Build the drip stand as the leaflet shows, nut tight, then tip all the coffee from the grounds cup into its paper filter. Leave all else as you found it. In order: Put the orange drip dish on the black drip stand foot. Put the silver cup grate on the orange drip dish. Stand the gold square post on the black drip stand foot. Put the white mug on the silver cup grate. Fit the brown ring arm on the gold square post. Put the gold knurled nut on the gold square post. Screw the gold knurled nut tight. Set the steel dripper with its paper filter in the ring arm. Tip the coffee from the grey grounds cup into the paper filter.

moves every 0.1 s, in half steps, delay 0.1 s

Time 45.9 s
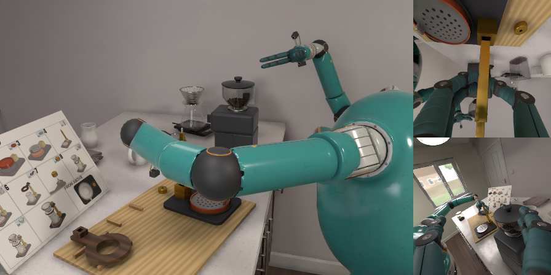C521 R564550568423507437441529575126t500425646i512574647m488574647e641614597 L481608487540557571413500549012t500517645i512488646m488488647e505574387

L499504509496508500500
L500506511496510500500
L502504510496508500500
L500502506496506500500
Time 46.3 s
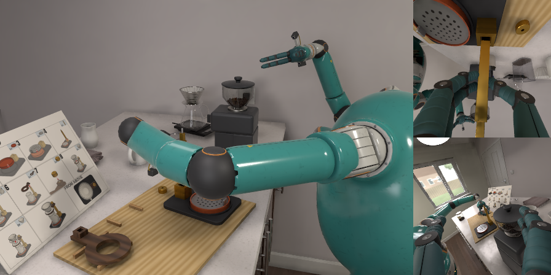C521 R564550568423507437441529575126t500425646i512574647m488574647e641614597 L481609489544559568415501553012t500517645i512488646m488488647e503575391

hold
L500500500500500500500
hold
hold
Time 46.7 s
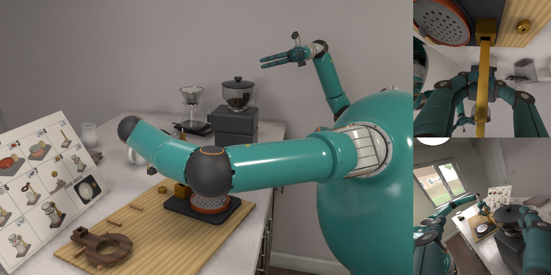C521 R564550568423507437441529575126t500425646i512574647m488574647e641614597 L482610489545560566417502555012t500517645i512488646m488488647e502576393

L500502500
L500504500
L500508500
L500510500
L500514500
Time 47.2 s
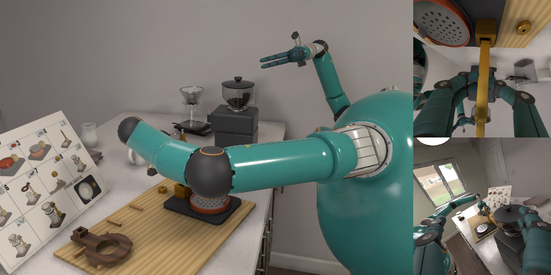C521 R564550568423507437441529575126t500425646i512574647m488574647e641614597 L482610489545560566417502555012t500517644i512488646m488488646e502576393

L500518500e500498500
L500522500
L498500501500500500500
hold
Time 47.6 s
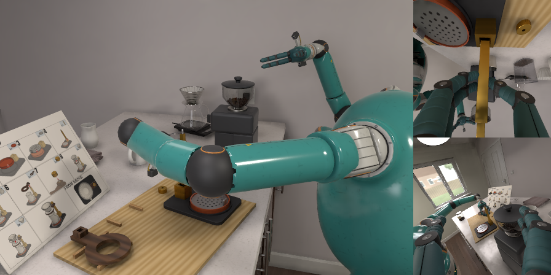C521 R564550568423507437441529575126t500425646i512574647m488574647e641614597 L482611490545559567417501555011t500517644i512488646m488488646e502575393

L500502500
L502502499498500501500
hold
L500502500
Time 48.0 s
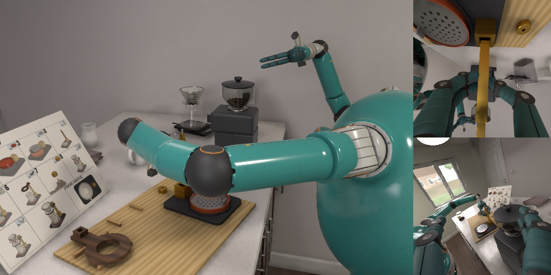C521 R564550568423507437441529575126t500425646i512574647m488574647e641614597 L482610489545559566417502555012t500517644i512488646m488488646e502575393

L499500498
L499496496500498500500
L498494494500496500500
L499494492501492502500
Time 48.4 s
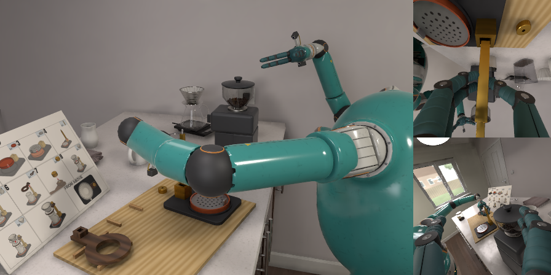C521 R564550568423507437441529575126t500425646i512574647m488574647e641614597 L482610489545560566416502555012t500517645i512488646m488488646e502575393

L499498492501492502500
hold
hold
hold
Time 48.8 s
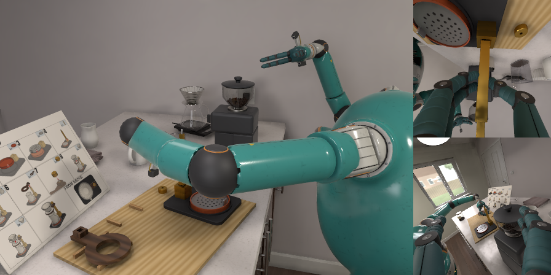C521 R564550568423507437441529575126t500425646i512574647m488574647e641614597 L481610488541560568414501551012t500517645i512488646m488488646e504574390

L500498500
hold
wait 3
L500502500
L499506503
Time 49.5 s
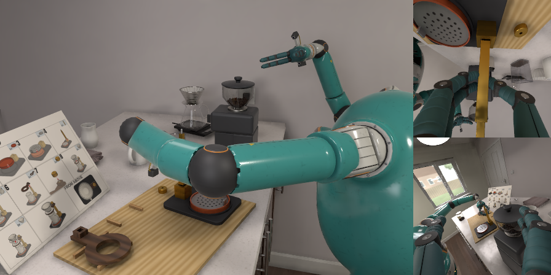C521 R564550568423507437441529575126t500425646i512574647m488574647e641614597 L481610488541560568414501551012t500517645i512488646m488488646e504574390

L499510503
L500510500
L499510498
L499512498
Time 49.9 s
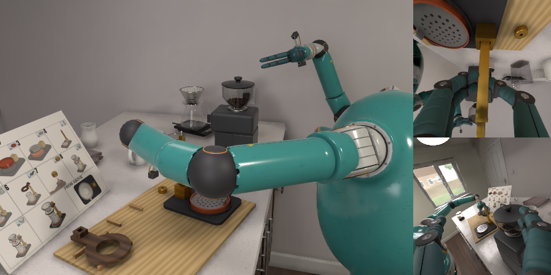C521 R564550568423507437441529575126t500425646i512574647m488574647e641614597 L481612488542560569414501551012t500517645i512488646m488488646e504574390

L500512500
L500512500
L502510499
L500510500
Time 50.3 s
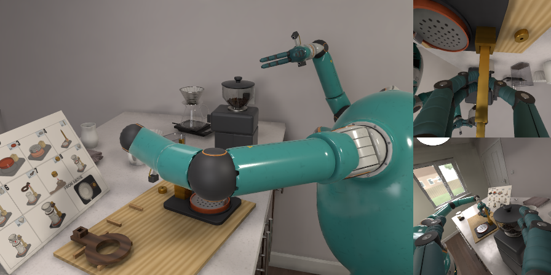C521 R564550568423507437441529575126t500425646i512574647m488574647e641614597 L481614488542560568414501551012t500517645i512488646m488488646e503575390

L500510500
L500512500
L500512500
L500510500
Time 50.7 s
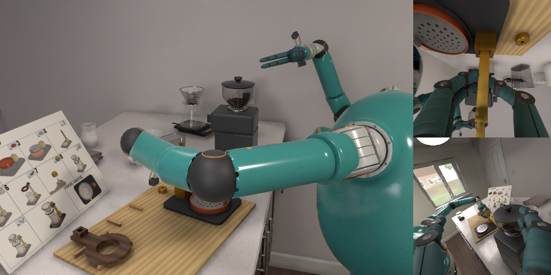C521 R564550568423507437441529575126t500425646i512574647m488574647e641614597 L481617488542560569414501551012t500517645i512488646m488488646e503576390

L500510500
L500510500
L500510500
L499510498
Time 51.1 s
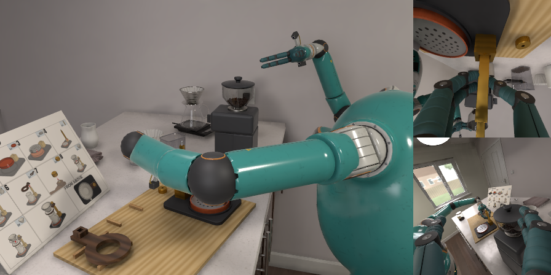C521 R564550568423507437441529575126t500425646i512574647m488574647e641614597 L481619488542560569414501551012t500517645i512488646m488488646e503577390

L501510497
L502510499
L500512500
L500516500
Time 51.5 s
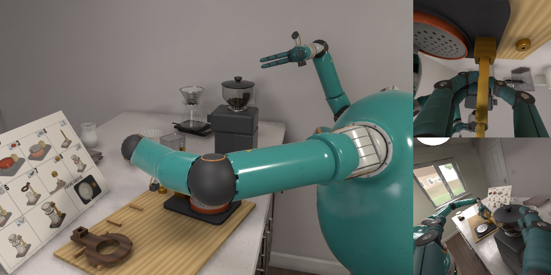C521 R564550568423507437441529575126t500425646i512574647m488574647e641614597 L481620488541560569414501551012t500517644i512488646m488488646e503578390

L501518497497500499500
L500500500500500500500
L500500500498500501500
hold
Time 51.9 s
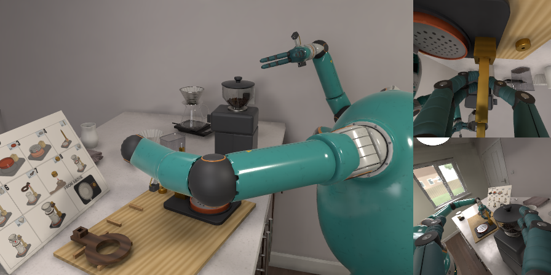C521 R564550568423507437441530575126t500425646i512574647m488574647e641614597 L481620488541559569414501551012t500517645i512488646m488488646e503578390

hold
hold
hold
L500502500499500498500t500483493i500513495m500513495
Lt500495499i500504499m500504499
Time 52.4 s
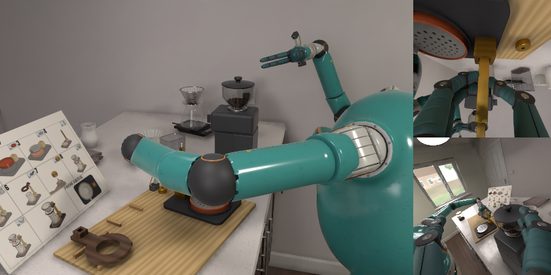C521 R564550568423507437441529575126t500425646i512574647m488574647e641614597 L481620488541560569414501551012t500517645i512488646m488488646e503578390

Lt500501500i500499500m500499500
Lt500502500i500498500m500498500
Lt500503500i500497500m500497500
Lt500504500i500496500m500496500
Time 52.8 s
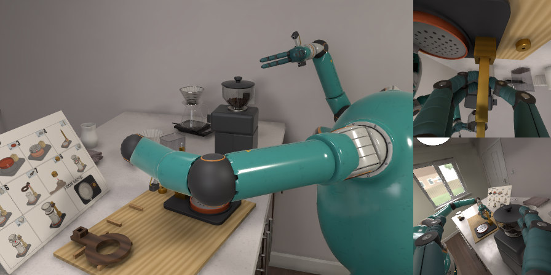C521 R564550568423507437441529575126t500425646i512574647m488574647e641614597 L481620488542560569414501551016t500519645i512486646m488486647e503578390

hold
Li500496500m500496500
Lt500499500i500496500m500496500
Lt500499500
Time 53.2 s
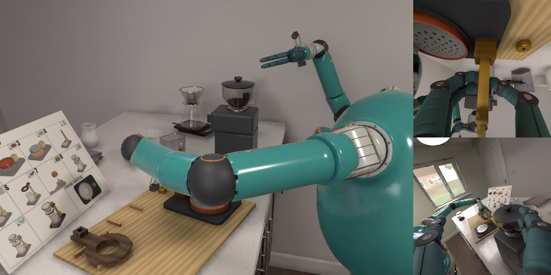C521 R564550568423507437441529575126t500425646i512574647m488574647e641614597 L481621488542560568414502551023t500523645i512482646m488482647e503578390

L499498498t500501500i500497500m500497500
L494490491t500501500
L490478485
L485464474
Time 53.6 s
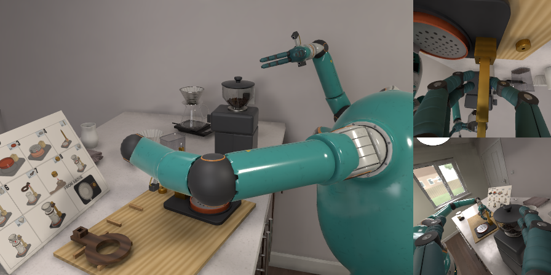C521 R564550568423507437441529575126t500425646i512574647m488574647e641614597 L481620487542560569414502551027t500523645i512479646m488479647e503578390

L481452469
L483440472
L486432480
L490422487
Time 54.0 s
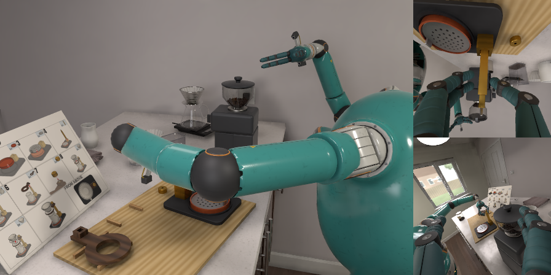C521 R564550568423507437441529575126t500425646i512574647m488574647e641614597 L477610481542560569414501551027t500523645i512478646m488478647e505574388

L495412493
L497404499
L498408501
L501428502
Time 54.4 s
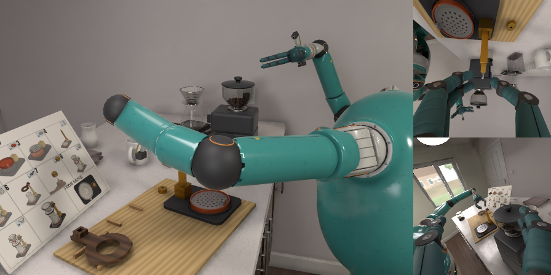C521 R564550568423507437441529575126t500425646i512574647m488574647e641614597 L476591479542560569414501551027t500523645i512478646m488478647e505568389

L501454502
L500476500
L500492500500500500500
hold
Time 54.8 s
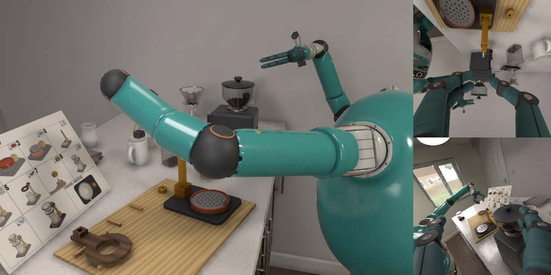C521 R564550568423507437441529575126t500425646i512574647m488574647e641614597 L476579479542560568414501551027t500523645i512478646m488478647e504565391

hold
B500500499
B500502492
B501506480
B501510467
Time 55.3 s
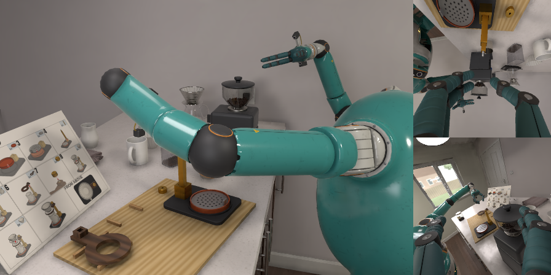C521 R566550569422507438442529576126t500425646i512574647m488574647e642614597 L476579481543560568415501553027t500523645i512478646m488478647e504565392

B502513455
B502516445
B503519437
B503520431
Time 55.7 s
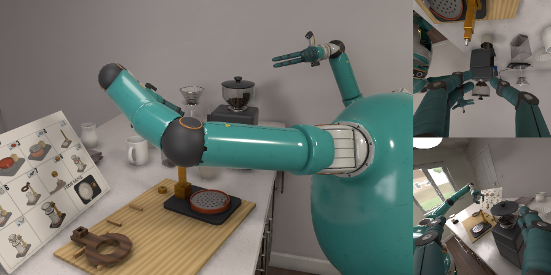C521 R576550571414507450454529584126t500425646i512574647m488574647e654614589 L475579497552560561424501564027t500523645i512478646m488478647e491565403

B504521426
B504522424
B504521425
B503520430
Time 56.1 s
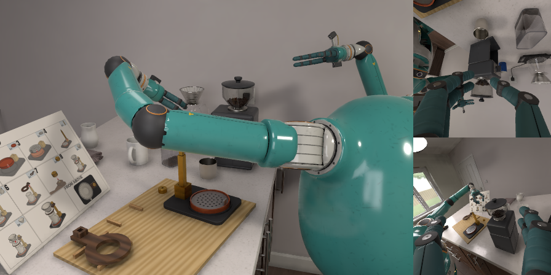C521 R592550571405507471474529592126t500425646i512574647m488574647e673614571 L477579522565560547440502580027t500523645i512478646m488478647e472565426

B503519436
B503516443
B502513453
B501510464
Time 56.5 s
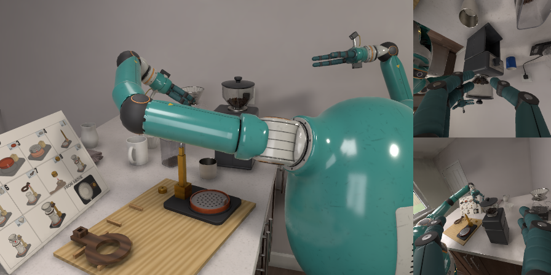C521 R606550568401507489492529595126t500425646i512574647m488574647e685614553 L484579542572560534456501590027t500523645i512478646m488478647e460565450

B501507477
hold
hold
hold
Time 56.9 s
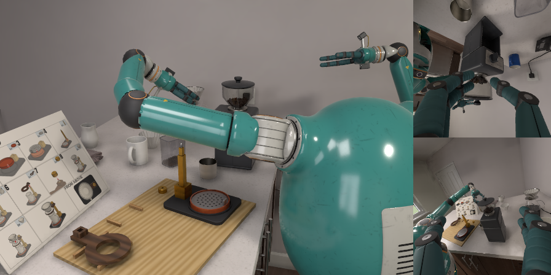C521 R610550567400507495497529596126t500425646i512574647m488574647e689614545 L486579548574560530461501592027t500523645i512478646m488478647e457565460

hold
hold
hold
L487506501506510510500t500508500i500492500m500492500
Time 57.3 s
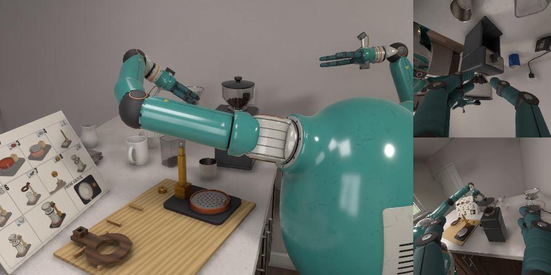C521 R610550567400507495497529596126t500425646i512574647m488574647e689614545 L486579548574560531461501592027t500523645i512478646m488478647e457565460

L473514502515522522500t500516500i500484500m500484500
L459522505523534536500t500524500i500476500m500476500
L448528505529542547500t500527500i500473500m500473500
L441532504532548550500t500525500i500472500m500472499
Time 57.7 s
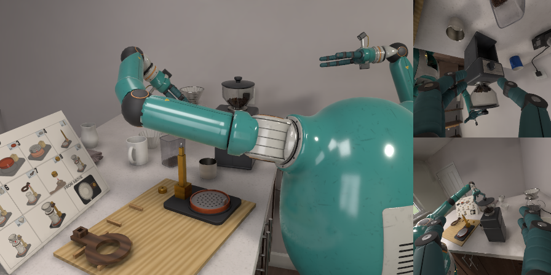C521 R610550567400507495497529596126t500425646i512574647m488574647e689614545 L479583548566571526481483597062t500540646i512461647m488461647e458565464

L441532504533548552500t500517500m500480499
L441532504533548552500t500513500
L442534501533548552500
L442536501533548552500
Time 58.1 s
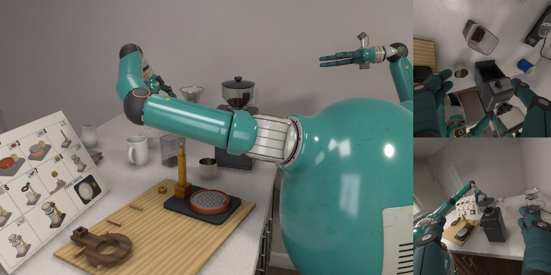C521 R610550567400507495497529596126t500425646i512574647m488574647e689614545 L466591549545586526527460588107t500563646i512438647m488438647e459565467

L441534502533548552500t500501500
L441534502533548552500t500499500i500499500
L442534501533548552500
L442534501533548552500
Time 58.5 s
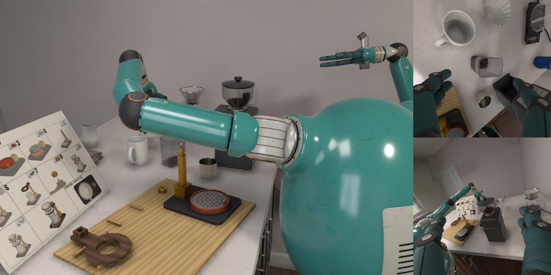C521 R610550567400507495497529596126t500425646i512574647m488574647e689614545 L452599550520591537570460559110t500565646i512437647m488437646e457566460

L442536499533548552500
L442536499533550552500
L442534501532548550500
L453528501526538539500
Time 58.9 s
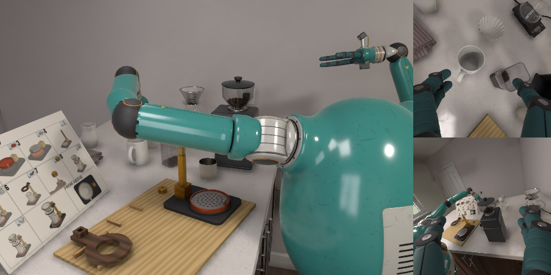C521 R610550567400507495497529596126t500425646i512574647m488574647e689614545 L439606551502584555597484521110t500564646i512437647m488437646e456567448

L468520500519526527500
L482510498510514515500
L496504500
hold
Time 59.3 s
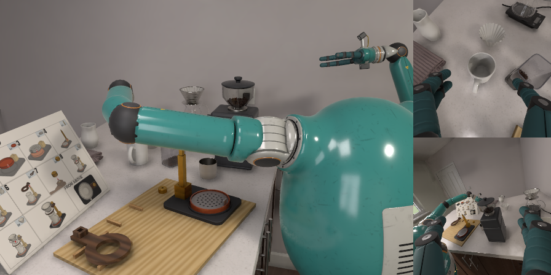C521 R610550567400507495497529596126t500425646i512574647m488574647e689614545 L433610551498577564600500503110t500564646i512437647m488437646e456568442

hold
L500506504500498500500t500496500i500504500m500505500
L499514509t500495500
L500524517500498500500i500504500m500505500
L500530522500496500500t500497500i500504500m500505500e498512518
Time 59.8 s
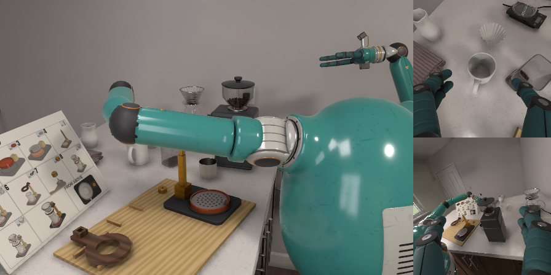C521 R610550567400507495497529596126t500425646i512574647m488574647e689614545 L433611552497577564600500504104t500562646i512440647m488440646e455569443

L499532524500496500500t500498500i500505500e499512520
L499534524500496500500t500498500
L499540524t500497500
L499540524t500501500m500502500
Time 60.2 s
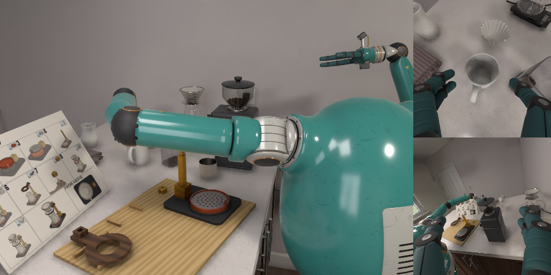C521 R610550567400507495497529596126t500425646i512574647m488574647e689614545 L433618557496577564600500507096t500558646i512444647m488445646e455572447

L499542526t500495501i500505501m500506501
L499540526t500499500i500501500m500502500
L499532520t500494500i500505500m500504500
L499522513t500500499i500498499m500497499
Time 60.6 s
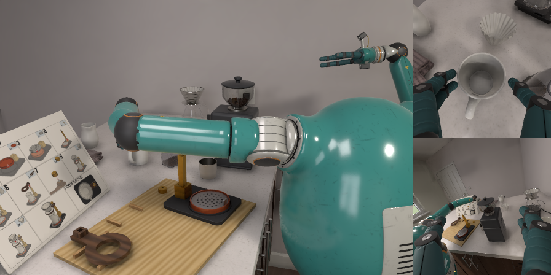C521 R610550567400507495497529596126t500425646i512574647m488574647e689614545 L432627562496577564600500507090t500555646i512447647m488448647e455578453

Lm500497500
L501504502i500497500
hold
Lt500495500i500505500m500505500
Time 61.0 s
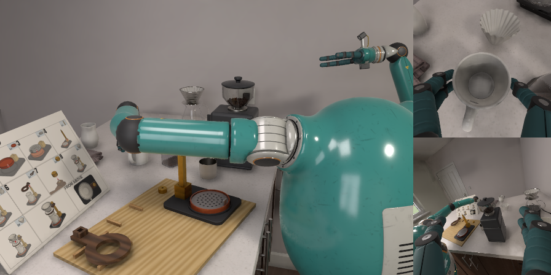C521 R610550567400507495497529596126t500425646i512574647m488574647e689614545 L432630564495577564600500507092t500555645i512446647m488446647e455580455

Lt500493500i500505500m500505500
Lt500494500i500505500m500505500
Li500505500m500505500
Li500505500m500505500
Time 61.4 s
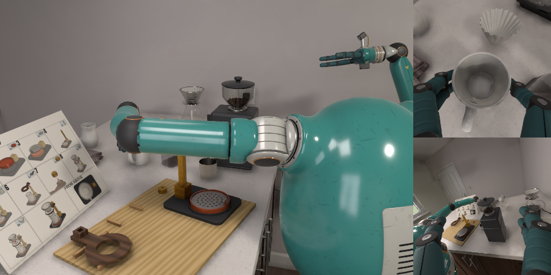C521 R610550567400507495497529596126t500425646i512574647m488574647e689614545 L432630564495577564600500507082t500549645i512450647m488450647e455580455

Li500505500m500505500
Lt500498500i500505500m500505500
Lt500497500i500501500m500505500
Lt500496500m500505500
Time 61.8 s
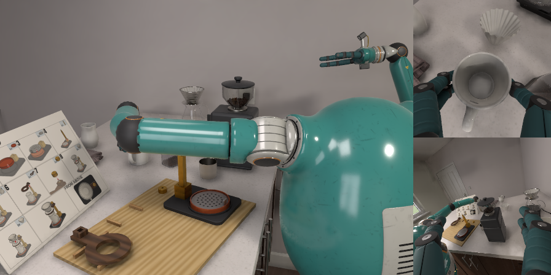C521 R610550567400507495497529596126t500425646i512574647m488574647e689614545 L432630564495577564600500507076t500548645i512455647m488455647e455580455

Lt500496500i500499500m500499500
Lt500496500i500505500m500504500
Lt500485499i500513499m500513499
Lt500476497i500521498m500522498
Lt500473496i500522498m500523497
Lt500471495i500523497m500524496
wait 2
L500486500
L500470500
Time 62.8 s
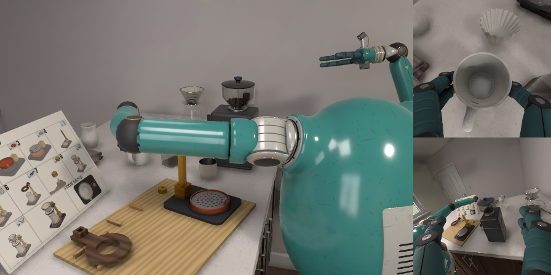C521 R610550567400507495497529596126t500425646i512574647m488574647e689614545 L432630564495577564600500507070t500545646i512457647m488458647e455580455

L502446499503496501500
L508432493500490500500
L517422483500476500500
L526418473500462500500
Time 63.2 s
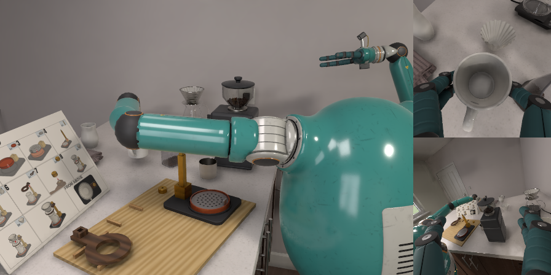C521 R610550567400507495497529596126t500425646i512574647m488574647e689614545 L433621564493577564599500511070t500545646i512457647m488458647e455575454

L537416464500452500500
L544416459500446500500
L550422459500446500500
L556434457500448500500
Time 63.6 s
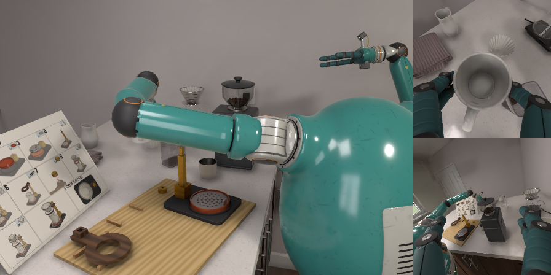C521 R610550567400507494497529596126t500425646i512574647m488574647e689614545 L440603556472577558590500543070t500545646i512457647m488458647e456565448

L568448454500450500500
L578460452500454500500
L586470451500458500500
L590478450500458500500
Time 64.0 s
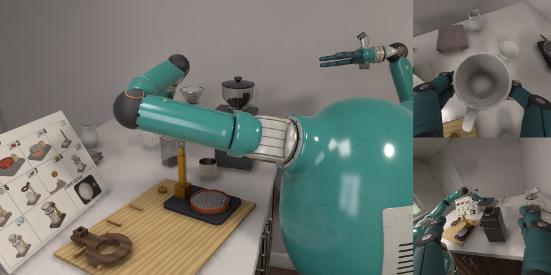C521 R610550567400507495497529596126t500425646i512574647m488574647e689614545 L454591545453576544569500573070t500545646i512457647m488458647e457562451

L589486448499458498500e510490558
L587490447499458498500e517474560
L576498447497460499500e520462550
L568504448497462499500e525442535
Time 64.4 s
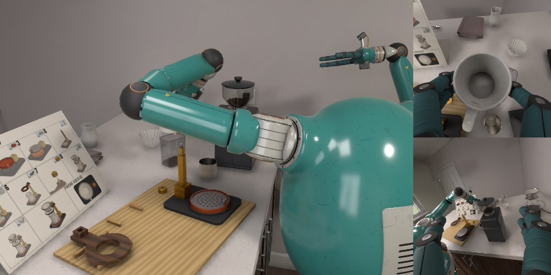C521 R610550567400507495497529596126t500425646i512574647m488574647e689614545 L472588533442576528543499590070t500545646i512457647m488458647e459559461

L564514443497460499500e532426528
L562522433497454499500e539424528
L561530427497450499500e538436530
L558532424499448498500e537446529
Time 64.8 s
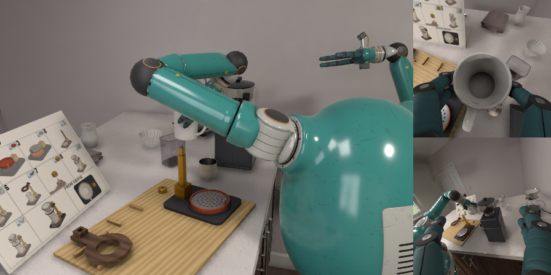C521 R610550567400507495497529596126t500425646i512574647m488574647e689614545 L486591520436576509513499599070t500545646i512457647m488458647e465545468

L556534424499448498500e539450528
L554536425497448499500e541450527
L547536428497446499500e540452521
L537534436497446499500e529466514
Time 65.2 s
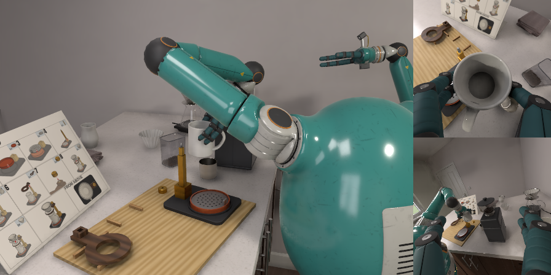C521 R610550567400507495497529596126t500425646i512574647m488574647e689614545 L498598503437576485475499597070t500545646i512457647m488458647e474533474

L525532443499444498500e514488508
L513530450499442498500e492506497
L502530456499442498500e480518486
L495530461499444498500e473520476
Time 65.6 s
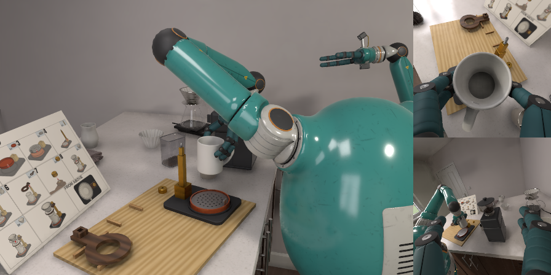C521 R610550567400507495497529596126t500425646i512574647m488574647e689614545 L504606490449576460438499578070t500545646i512457647m488458647e477530475

L493528460499444498500
L493530460499442498500
L495524465500450500500
L496518474500462500500
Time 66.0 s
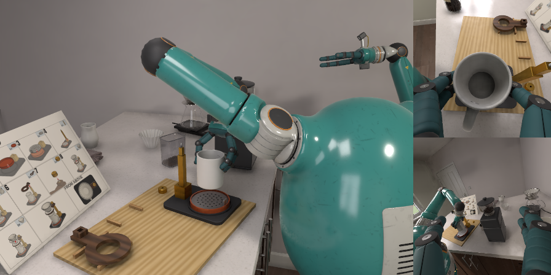C521 R610550567400507495497529596126t500425646i512574647m488574647e689614545 L503612481471577442410500545070t500545646i512457647m488458647e470535469

L498510484500478500500
L500504494500490500500
hold
L500498500
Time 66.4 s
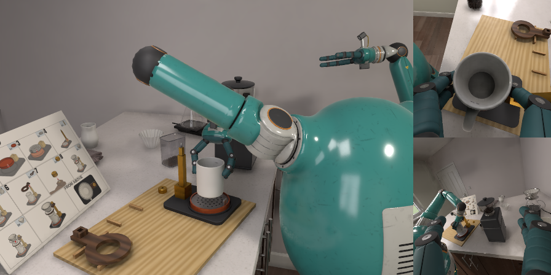C521 R610550567400507495497529596126t500425646i512574647m488574647e689614545 L503615477483577438403500526070t500545646i512457647m488458647e467539463

hold
hold
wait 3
L501500502
L501502502
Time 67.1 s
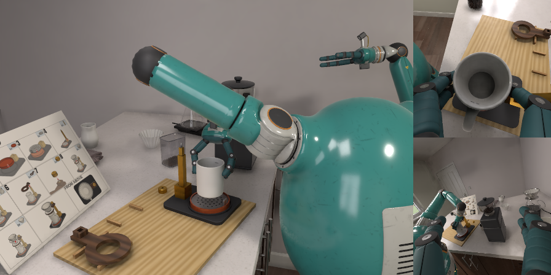C521 R610550567400507495497529596126t500425646i512574647m488574647e689614545 L503615477483577438404500526070t500545646i512457647m488458647e467539463

L500504504
L500506504
L500508504
L501510504
